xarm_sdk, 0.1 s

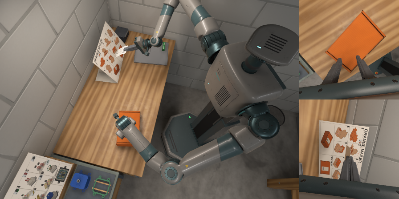R 492 -610 273, 78 -37 -50, 46 -21 86, 0. L 619 -16 163, -5 -7 -100, -82 -57 8, 51. Base. Camera 614 305 1329, -15 -40 -90, -96 28 4
right.set_servo_cartesian([492.4, -610.0, 272.8, 120.3, 0.2, 65.0])
right.set_gripper_position(1)
left.set_servo_cartesian([619.5, -15.8, 163.0, 175.6, -1.8, -55.1])
left.set_gripper_position(337)
base.move(0.0, 0.0, 0.0)

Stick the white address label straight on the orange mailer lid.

right.set_servo_cartesian([511.0, -534.2, 262.3, 120.0, -0.2, 66.5])
right.set_gripper_position(0)
left.set_servo_cartesian([627.7, -12.8, 163.9, 174.5, -1.9, -49.1])
left.set_gripper_position(304)
